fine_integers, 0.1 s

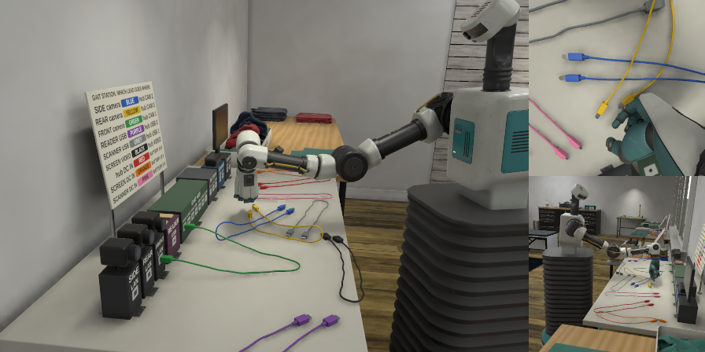R 620 -359 866, 9 -84 -54, -10 53 -84, 7, tips 15 32 124, 17 63 125, 6 43 74, -10 40 65, -21 40 59. Base. Camera 773 969 1325, -15 -95 -28, -99 15 2
61954,-35933,86639,-2059,27273,-14876,675,1537,3154,12376,1681,6336,12506,585,4320,7418,-1002,4026,6545,-2140,3954,5907,0,0,0

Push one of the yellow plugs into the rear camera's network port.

61355,-36765,87173,175,27451,-14078,2882,1494,1614,12431,1470,7721,12486,575,4323,7445,-1005,4021,6594,-2116,3918,5955,-5,-7,-4
